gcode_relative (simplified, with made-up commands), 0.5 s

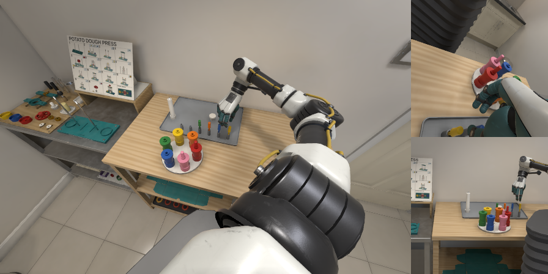R 343 -493 140, 1 1 -100, -3 100 1, 27, tips 15 26 124, 24 67 125, 6 68 125, -10 40 66, -22 39 60. Base. Head -44 50. Camera 51 -61 648, 45 -45 -77, -70 -72 0

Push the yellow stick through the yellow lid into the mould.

G91 G1 X-0.8 Y-13.1 Z-9.3 A0.2 B0.1 C0.4 S27.1
